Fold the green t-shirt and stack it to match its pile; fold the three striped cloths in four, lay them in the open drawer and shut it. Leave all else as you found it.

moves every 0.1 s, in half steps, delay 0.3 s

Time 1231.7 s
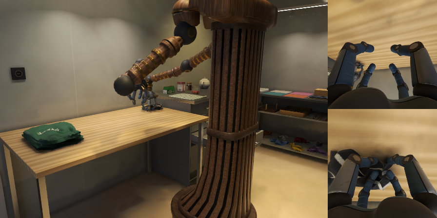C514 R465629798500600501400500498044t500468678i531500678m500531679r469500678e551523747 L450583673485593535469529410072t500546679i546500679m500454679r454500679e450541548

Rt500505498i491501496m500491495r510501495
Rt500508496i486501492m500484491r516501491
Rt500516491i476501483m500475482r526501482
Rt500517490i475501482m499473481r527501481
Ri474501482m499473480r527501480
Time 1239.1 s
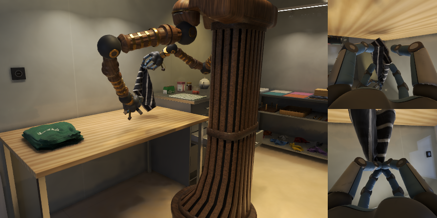C514 R461524734421550536439429465005t500486673i512498673m502511672r488498673e594529765 L448594663510540591427565479072t500546679i546500679m500454679r454500679e438493524

hold
hold
hold
hold
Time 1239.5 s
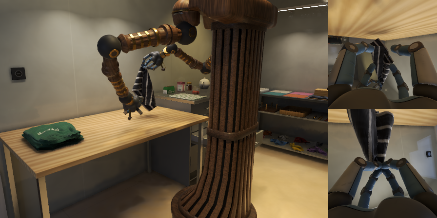C514 R461524734421550536439429465005t500486673i512498673m502511672r488498673e594529765 L448594663510540591427565479072t500546679i546500679m500454679r454500679e438493524

hold
hold
hold
hold
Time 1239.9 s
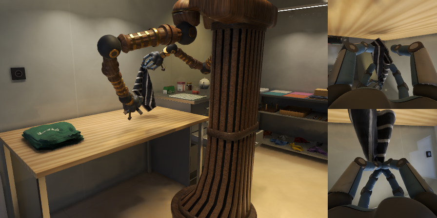C514 R461524734421550536439429465005t500486673i512498673m502511672r488498673e594529765 L448594663510540591427565479072t500546679i546500679m500454679r454500679e438493524

hold
hold
hold
hold
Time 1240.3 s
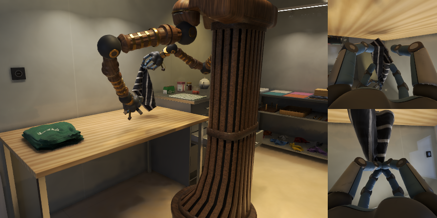C514 R461524734421550536439429465005t500486673i512498673m502511672r488498673e594529765 L448594663510540591427565479072t500546679i546500679m500454679r454500679e438493524

hold
hold
hold
hold
